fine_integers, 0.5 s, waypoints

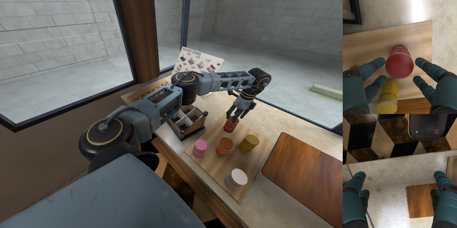R 343 -329 333, 0 0 -100, 0 100 0, 112, tips 19 -66 131, 19 66 131, -19 66 131, -19 -66 131. L 620 215 118, 0 0 -100, 100 -4 0, 50, tips 18 34 131, 19 -32 131, -19 -33 131, -19 33 131. Base. Head 55 45. Camera 100 66 562, 40 58 -71, 82 -57 0
34256,-32917,33343,7,-31397,-23,11170,1858,-6585,13115,1857,6570,13121,-1857,6570,13121,-1857,-6570,13121,61961,21550,11838,22664,21734,42,4972,1837,3353,13115,1857,-3239,13063,-1857,-3271,13077,-1857,3269,13052,0,0,0,9606,7855

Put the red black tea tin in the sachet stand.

34245,-32836,33367,7,-31407,-15,11170,1858,-6583,13116,1857,6567,13123,-1857,6567,13123,-1857,-6567,13123,61841,21578,9464,22667,21732,38,6050,1837,3853,13115,1857,-3839,13063,-1857,-3772,13077,-1857,3769,13052,13,5,3,9602,7856
